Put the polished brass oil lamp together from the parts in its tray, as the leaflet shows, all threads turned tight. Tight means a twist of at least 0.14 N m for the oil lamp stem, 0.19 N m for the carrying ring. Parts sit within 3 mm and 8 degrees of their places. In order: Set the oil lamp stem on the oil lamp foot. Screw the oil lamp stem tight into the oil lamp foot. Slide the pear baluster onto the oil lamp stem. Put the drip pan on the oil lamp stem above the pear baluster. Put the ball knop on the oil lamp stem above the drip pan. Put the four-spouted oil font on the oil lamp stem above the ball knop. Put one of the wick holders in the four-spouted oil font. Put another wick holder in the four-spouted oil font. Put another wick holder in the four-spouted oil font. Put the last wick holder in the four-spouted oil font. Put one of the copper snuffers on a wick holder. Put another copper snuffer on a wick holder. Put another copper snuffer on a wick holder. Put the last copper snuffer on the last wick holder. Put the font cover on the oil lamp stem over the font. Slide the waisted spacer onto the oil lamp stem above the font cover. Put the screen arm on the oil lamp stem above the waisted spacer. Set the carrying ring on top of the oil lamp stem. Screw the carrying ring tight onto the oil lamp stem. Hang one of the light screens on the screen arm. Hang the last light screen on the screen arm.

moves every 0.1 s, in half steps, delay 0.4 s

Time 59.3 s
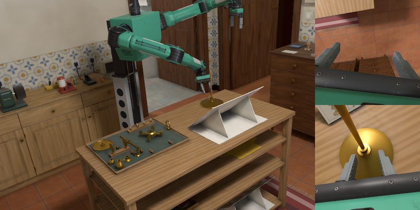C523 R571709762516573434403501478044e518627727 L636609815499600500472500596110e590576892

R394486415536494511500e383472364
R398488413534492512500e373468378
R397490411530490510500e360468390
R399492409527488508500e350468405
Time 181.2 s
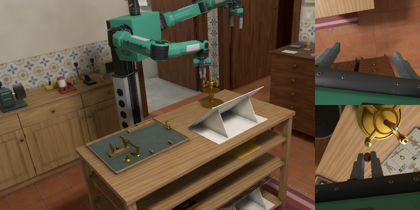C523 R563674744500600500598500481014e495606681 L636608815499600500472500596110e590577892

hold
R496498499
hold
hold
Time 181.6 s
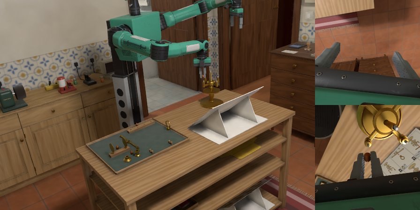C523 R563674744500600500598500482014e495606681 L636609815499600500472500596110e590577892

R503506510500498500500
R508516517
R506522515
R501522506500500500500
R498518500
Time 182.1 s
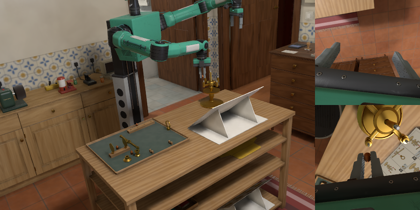C523 R563674744500600500598500482014e495606681 L636609815499600500472500596110e590577892

R498516498500500500500
R498514498
R498514500
R496508501
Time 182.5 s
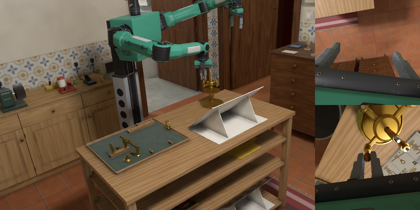C523 R564679747499600500598501482014e497609684 L636609815499600500472500596110e590577892

R496502501
hold
hold
hold
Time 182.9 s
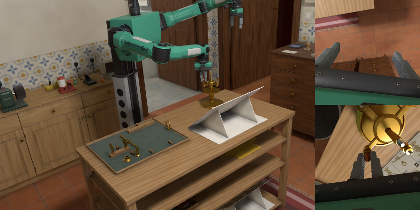C523 R564682747499600500598501482014e497610684 L636609815499600500472500596110e590577892

hold
R498498498500500500515
hold
hold
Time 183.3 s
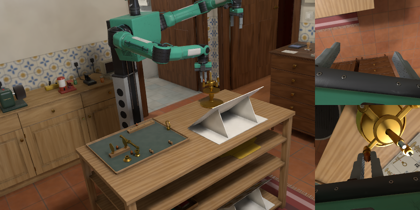C523 R564683747499600500598501482014e497611684 L636609815499600500472500596110e590577892

R496498501
R496488501
R496470501
R491452495
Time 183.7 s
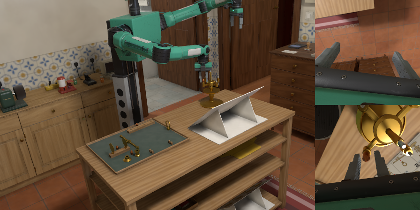C523 R564683747499600500598501482029e497611684 L636609815499600500472500596110e590577892

R482442488
R462440469
R432446445
R411454425
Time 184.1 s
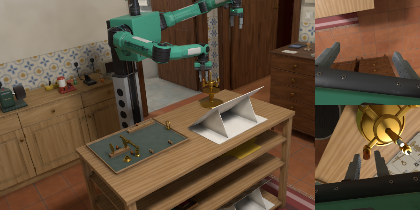C523 R564680747499600500598501483029e497609684 L636609815499600500472500596110e590577892

R400466417
R396476415
R394484415e383480441
R394492415
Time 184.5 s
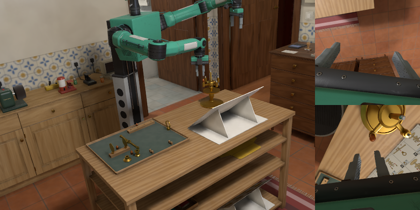C523 R557669741499600500598501482029e490603676 L636609815499600500472500596110e590577892

R396496413
R396500413
R394504413
R394508413e357496489
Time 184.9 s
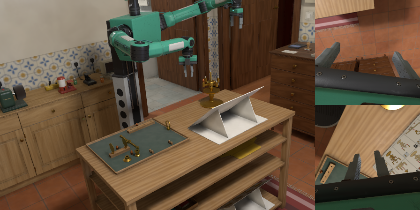C523 R536663723500600500598500482029e466599662 L636609815499600500472500596110e590577892

R396510413e357490499
R396512415
R398516417
R400518417498500500500
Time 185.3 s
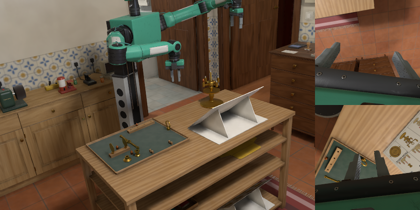C523 R514663705500600500598500482029e436598654 L636608815499600500472500596110e590577892

R400522417
R400524417
R398528417
R400532419
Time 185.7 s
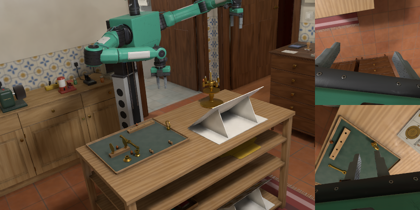C523 R492666686499600500598501483029e405597656 L636608815499600500472500596110e590577892

R402536418
R402540418
R405544420
R407552424e462498529 Le501498496
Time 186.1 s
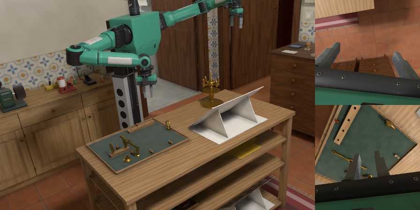C523 R471671668500600500598500483029e380596666 L636608814499600500472500596110e590577892

R409558425
R414566429498502498500
R416578433
R430588443
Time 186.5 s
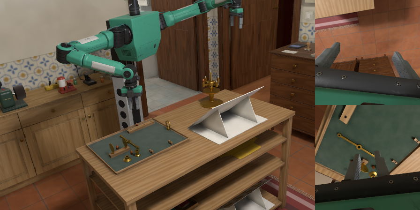C523 R450680651499600500598501483029e366593675 L636608814499600500472500596110e590577892

R448594455
R464586471
R482568486
R494540497
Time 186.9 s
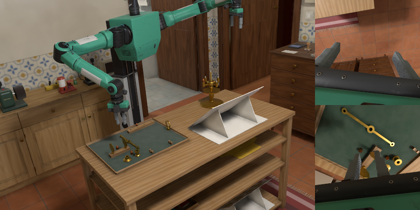C523 R432695635500600500598500482029e362593678 L636608814499600500472500596110e590576892

hold
R498500502
hold
R500498502
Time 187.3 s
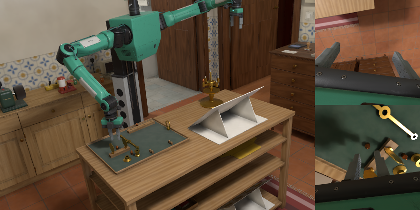C523 R423713628500600500598500482029e369595672 L636608814499600500472500596110e590576892

hold
hold
R503496504
hold
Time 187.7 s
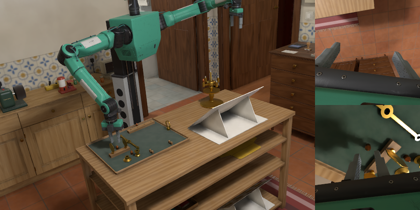C523 R423715628500600500598500482029e370596671 L636608814499600500472500596110e590576892

R503498504
R500498502
hold
R498500502
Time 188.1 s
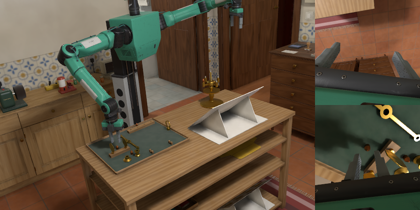C523 R423715628500600500598500482029e371596671 L636608814499600500472500596110e590576892

R499516504
R497536504
R498548502
R500546502
R500530502500498500500
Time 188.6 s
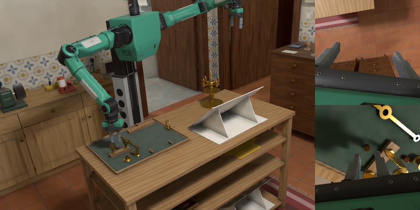C523 R424715628500600500598500482029e371596671 L636608814499600500472500596110e590576892

hold
hold
hold
hold
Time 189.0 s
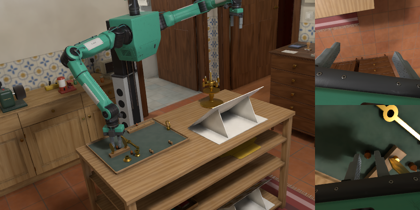C523 R423724628500600500598500482029e376599668 L636608814499600500472500596110e590576892

hold
R500498502500500500471
hold
hold
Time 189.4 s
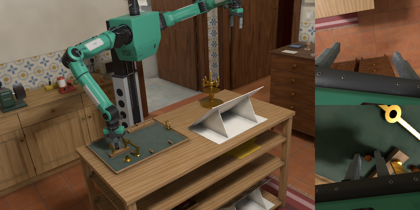C523 R423726628500600500598500483029e377600668 L636608814499600500472500596110e590576892

hold
R498488502
R498466502
R503438508
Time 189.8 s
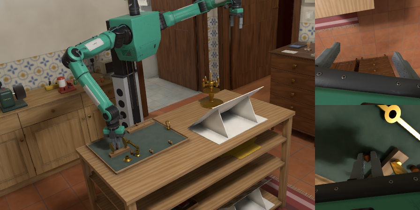C523 R423726628500600500598500483014e377600668 L636608814499600500472500596110e590576892

R511410521
R523394537
R538396555e452486537 Le501498496
R554404571e464496529
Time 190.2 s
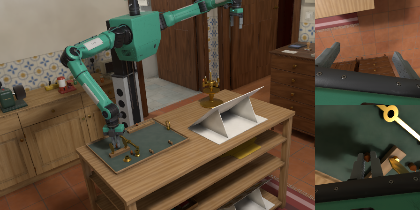C523 R423721629500600500598500483013e375598669 L636608814499600500472500596110e590576892

R565416582
R572430587
R581442590502500500500
R587452591
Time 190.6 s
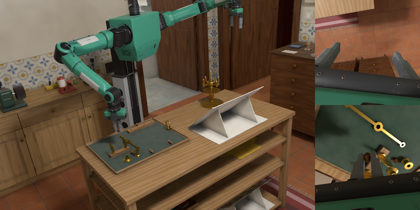C523 R430700637500600499598500483013e364593676 L636608815499600500472500596110e590576892

R591458591
R593462589
R597468588
R598472586
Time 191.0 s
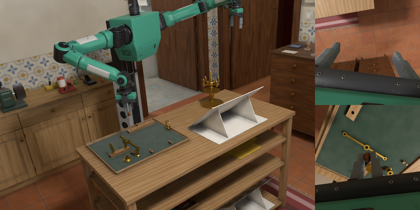C523 R446686655500600500598500482013e362593678 L636608814499600500472500596110e590576892

R600474583e613512442
R602478581
R603480579
R605484579
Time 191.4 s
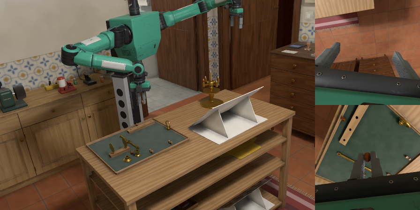C523 R466679674500600500598500482013e375596669 L636608814499600500472500596110e590576892

R607484574
R609486574e656510487
R611488572e653502498
R612488570500500500500
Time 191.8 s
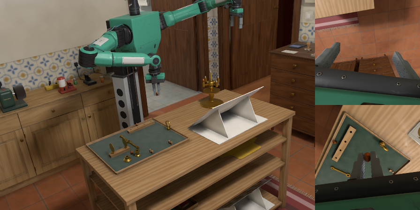C523 R488675690500600500598500482013e400598658 L636608814499600500472500596110e590576892

R612490566
R613492564
R615494561
R615496559
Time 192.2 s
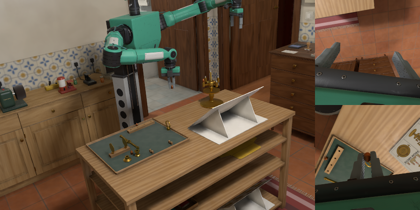C523 R513672706500600500598500482013e433600654 L636609814499600500472500596110e590576892

R617496557e619504557
R618498555e611504564
R618500553e606506571 Le503508496
R616504551e599506576
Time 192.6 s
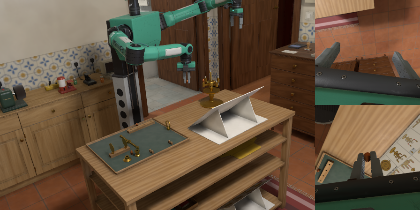C523 R537671719499600500598501482013e462602661 L636609815499600500472500596110e590576892

R611508546e589510579
R596508540
R570510529
R543510517
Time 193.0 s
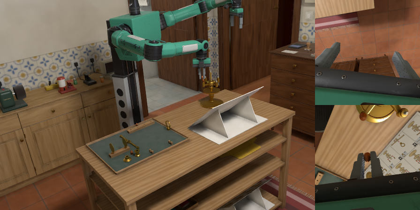C523 R563671731498600500598501482013e487603674 L636609815499600500472500596110e590576893

R517504504
hold
hold
hold
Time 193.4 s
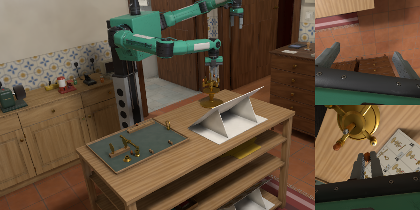C523 R582674740499600500598501482013e503605689 L636609815499600500472500596110e590577892

hold
hold
R496498499
R494498497
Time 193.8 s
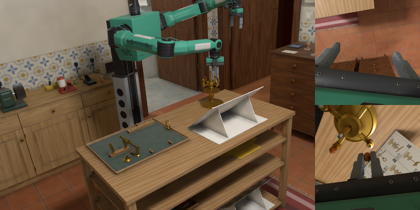C523 R583674740500600500598500482013e504605691 L636608815499600500472500596110e590577892

hold
hold
hold
R505508505
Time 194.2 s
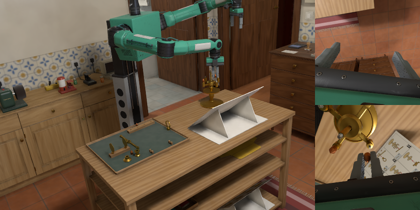C523 R583674740499600500598501482013e504605691 L636609815499600500472500596110e590577892

R512518511502500498500
R509522509
R503520504
R498518500
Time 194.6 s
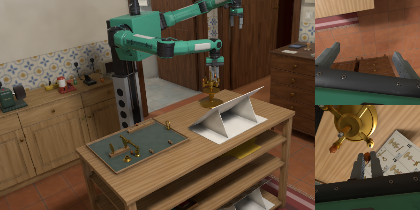C523 R583674740499600500598500482013e504605691 L636609815499600500472500596110e590577892

R496516499
R496514499
R496514501
hold
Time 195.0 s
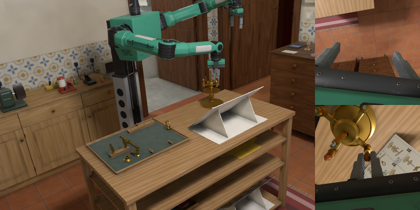C523 R585679741500600501598500482013e505608693 L636609815499600500472500596110e590577892

R498502500
hold
hold
R496498499500500500516
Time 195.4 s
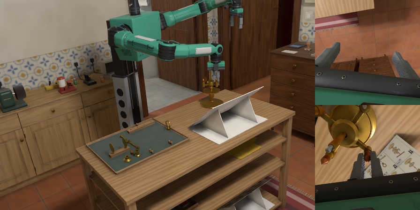C523 R585683741500600501598500482013e505610694 L636609815499600500472500596110e590577892

hold
hold
hold
R498494500
R498476500
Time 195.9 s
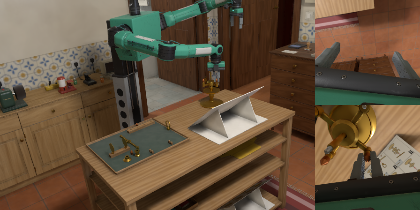C523 R585683741500600501598500482015e505610694 L636609815499600500472500596110e590577892

R496460499
R482456488
R466462472500498500500
R441474447500494500500
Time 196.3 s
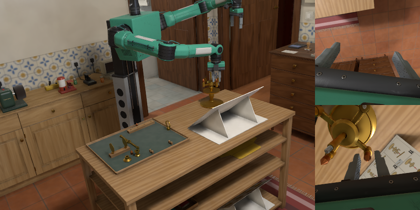C523 R585682741500600501598500482029e505610694 L636609815499600500472500596110e590577892

R417486424500492500500
R401496410500492500500
R396502405500492500500
R394508405500490500500
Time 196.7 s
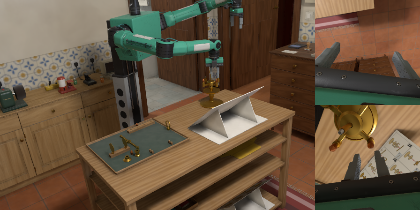C523 R581674737500600500599500483029e503606689 L636609815499600500472500596110e590577892

R394510405500490502500
R394514405500490502500
R394514405500490502500
R394516403500488500500
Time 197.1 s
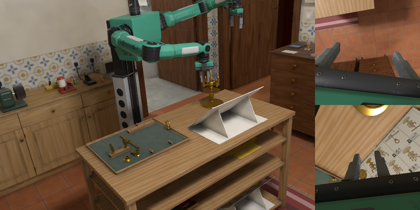C523 R560673718501600500599499490029e484604672 L636608815499600500472500596110e590577892

R396518405500488500500e381494470
R396520405500488502500e382490477
R399518409500488502500e387494487
R397520407498488500500e388496495
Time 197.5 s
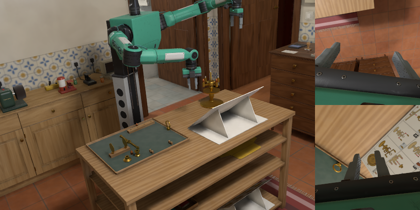C523 R539676699501600501600499497029e459604660 L636609815499600500472500596110e590577893

R397522407498488500500e389492501
R397522407500490500500
R399524409500490500500
R399526407498488502500
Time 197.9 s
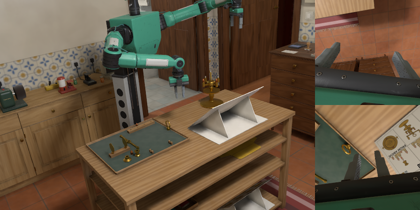C523 R517681678501600501600499507029e432602654 L636608815499600500472500596110e590577892

R399528409498488502500
R401530408500490500500
R401532410500490500500
R401532410498490500500
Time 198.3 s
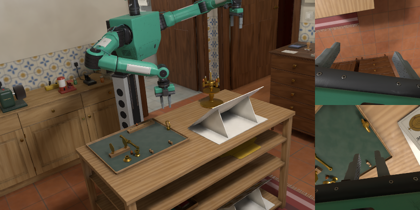C523 R495686658501600501599499515029e408601656 L636608814499600500472500596110e590577892

R401536412498490500500
R403542412498490500500
R406550414498490500500
R415558423498492500500e504502497
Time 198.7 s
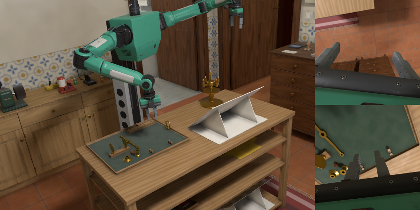C523 R474693639500600501597500523029e393600660 L636608814499600500472500596110e590577892

R426564433498492500500e517510494
R451558454498494500500
R473550479
R491528495498498500500
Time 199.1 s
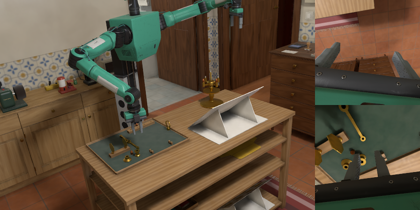C523 R454703620500600500595500530029e386600663 L636608814499600500472500596110e590577892

R498508500
hold
R501496504500500500500
R501500504
